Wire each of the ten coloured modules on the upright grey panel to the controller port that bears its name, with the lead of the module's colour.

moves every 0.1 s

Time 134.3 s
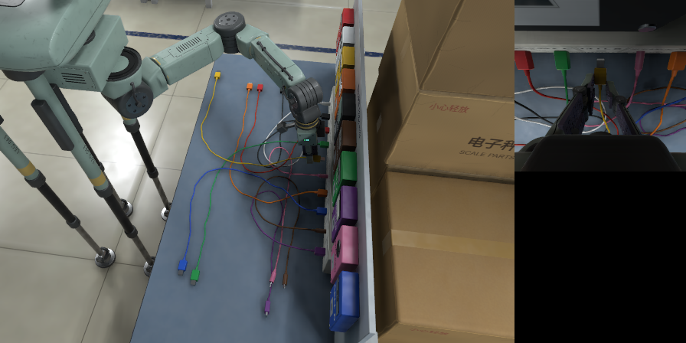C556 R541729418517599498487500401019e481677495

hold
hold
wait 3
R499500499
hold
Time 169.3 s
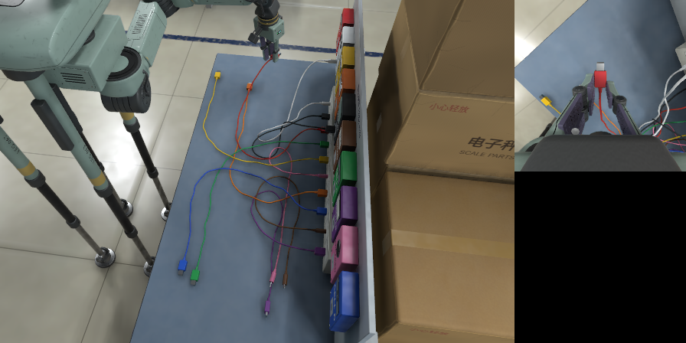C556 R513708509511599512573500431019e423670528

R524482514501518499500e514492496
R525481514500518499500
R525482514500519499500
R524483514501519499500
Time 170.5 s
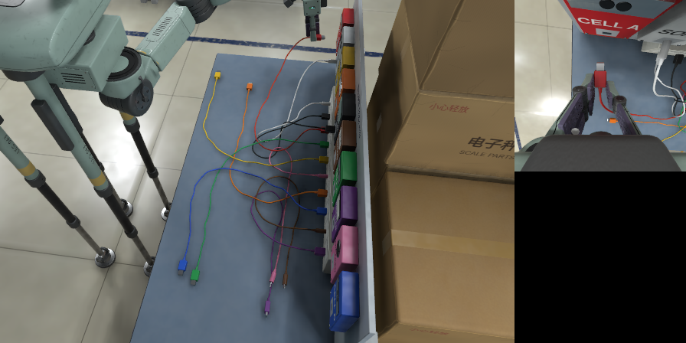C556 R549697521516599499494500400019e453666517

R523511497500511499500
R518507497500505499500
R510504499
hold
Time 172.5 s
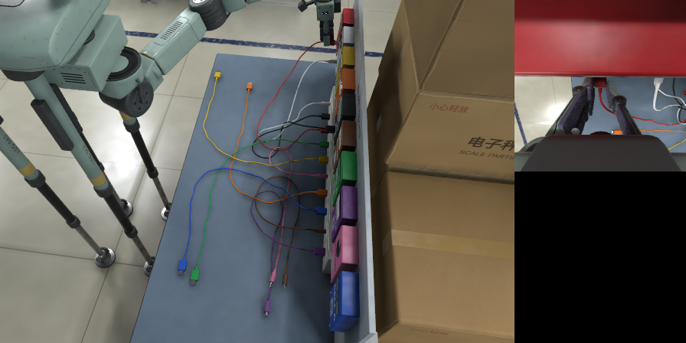C556 R560699519519598498487500401019e464668511

R509500497
R509500497
R510501497
R512501496500501497500
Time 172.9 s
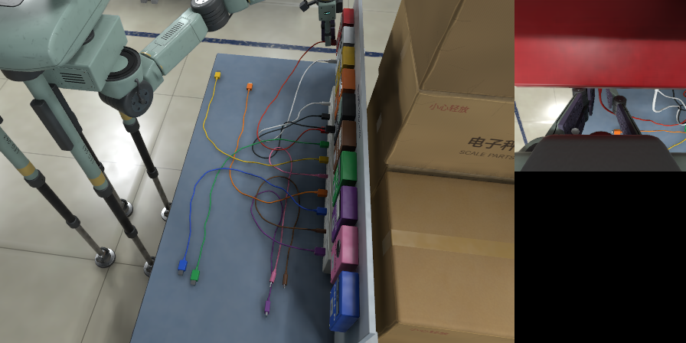C556 R561699519518598498488500401019e465668509

hold
hold
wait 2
R503500499500501499500
R499499501500501501500e501494499
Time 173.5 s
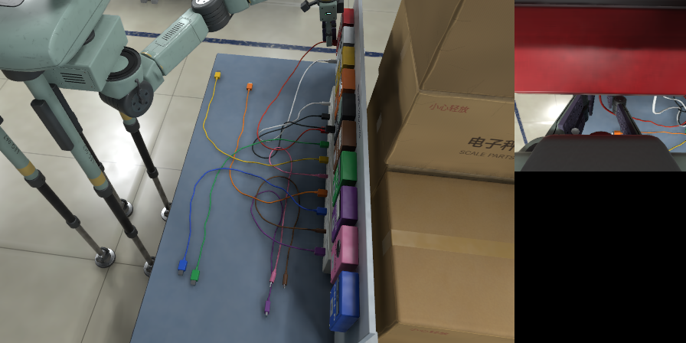C556 R562699519518598498488500401019e466668509

R498499501
hold
hold
R499499500500500501510
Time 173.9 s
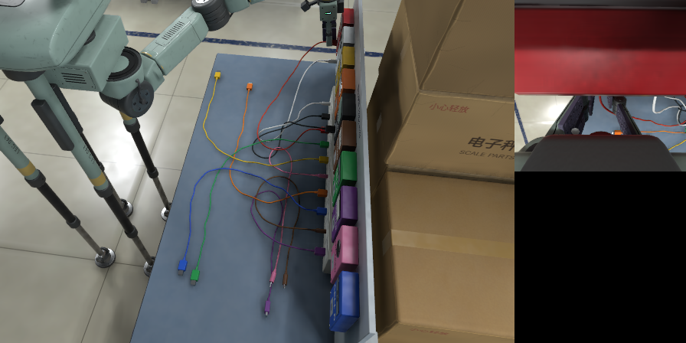C556 R562699519518598498487500401019e466667509

R499499500500500501509
hold
hold
hold
hold
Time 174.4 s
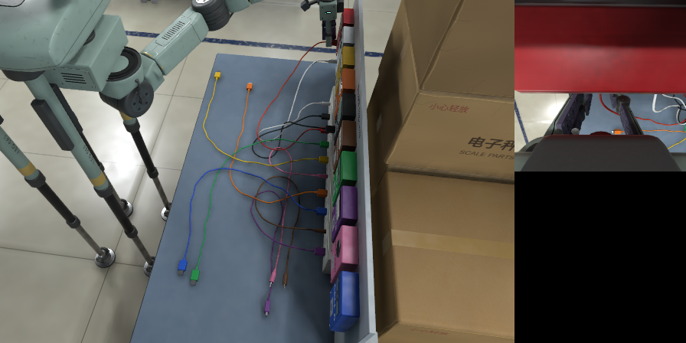C556 R561699519517599498487500401028e466666508

R493491501500499500500
R485481502500497500500
R477478503500491500500
R473481502500485500500
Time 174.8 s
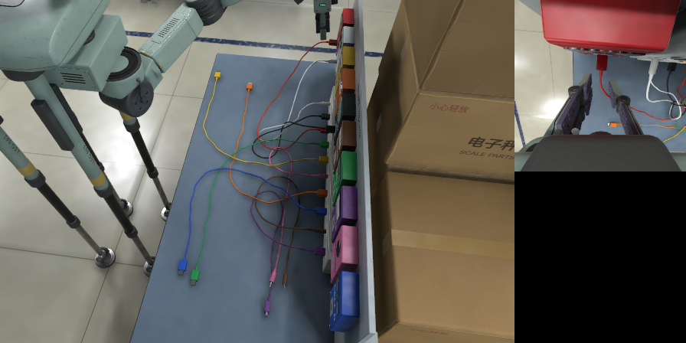C556 R556693520517598499494500400028e461664511

R471491500500483500500
R470500497500482500500e470499518
R471509495499482501500e470501516
R472513493499482501500
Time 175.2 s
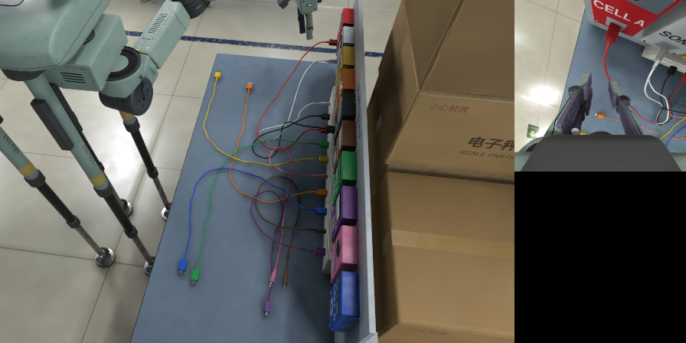C556 R541692518517598505524500403028e448663519

R473516493499482500500
R472518492499482500500
R471519492499482501500
R472518491500482501500e476504508
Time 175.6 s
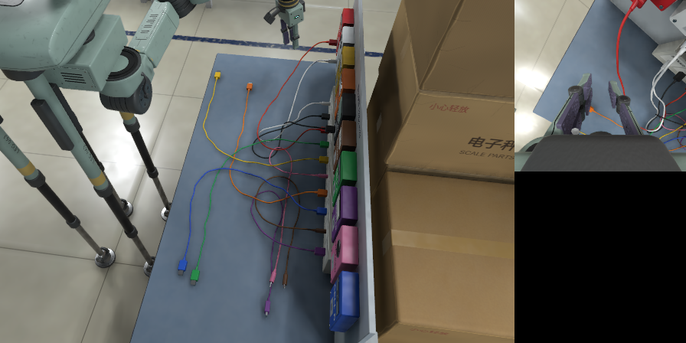C556 R529700515515598509550500413028e436667525

R471519491500482501500e475503507
R471519491499482500500e475506507
R471519492499482500500e477506506
R470519491499482501500e478505505
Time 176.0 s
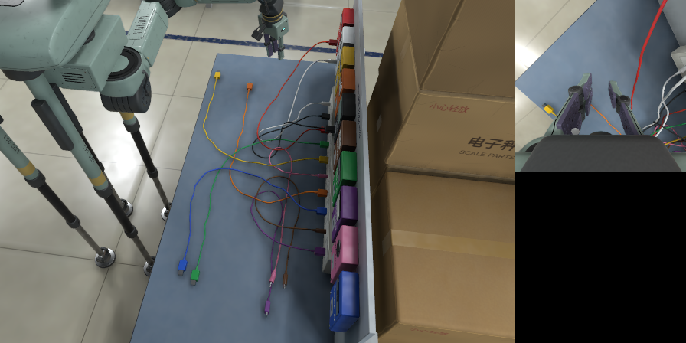C556 R516708511513598513572500430028e425669528

R471518491499482501500e479506504
R472518492500482501500e480505503
R473519492500482501500e482503502
R473519492499482500500
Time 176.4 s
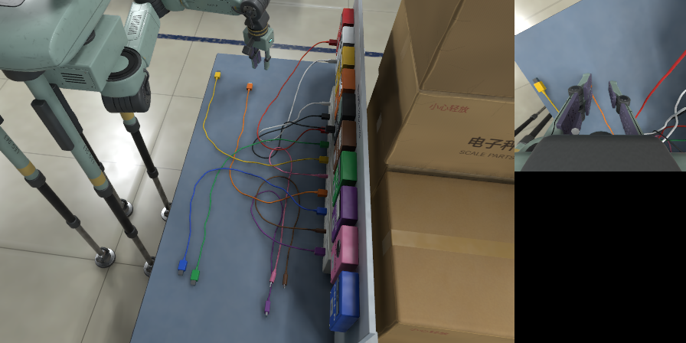C556 R505716508509598516586500449028e416671529

R474519493499483500500
R476522493500482501500
R482525494500482501500
R489527496499484500500
